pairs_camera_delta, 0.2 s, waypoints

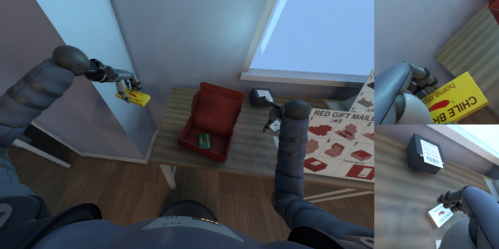R 405 -16 619, 2 55 83, 59 -68 44, 96, tips 16 -12 123, 21 106 124, 4 106 125, -13 106 122, -28 104 102. L -231 -128 535, 8 58 81, -40 76 -51, 51, tips 16 -11 125, 21 -77 126, 5 -78 125, -12 -78 121, -27 -73 109. Base. Head 5 52. Camera 1405, 0 -62 -79

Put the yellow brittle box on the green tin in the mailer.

R: position x=+54 y=-17 z=+35 rotation rx=-0.5 ry=+9.5 rz=+11.3 thumb thumb_x=+0 thumb_y=-1 thumb_z=+1 index index_x=+0 index_y=+0 index_z=+0 middle middle_x=+0 middle_y=-1 middle_z=+0 ring ring_x=+0 ring_y=+0 ring_z=+0 little little_x=+0 little_y=+0 little_z=+0 | L: position x=+51 y=+33 z=+15 rotation rx=+0.5 ry=+1.0 rz=+0.5 grip=-15 thumb thumb_x=+1 thumb_y=-16 thumb_z=-2 index index_x=+0 index_y=+9 index_z=-1 middle middle_x=+0 middle_y=+5 middle_z=-1 ring ring_x=+0 ring_y=+2 ring_z=+0 little little_x=+0 little_y=-1 little_z=+0 | base forward=+0 left=+0 turn_left=+0.0
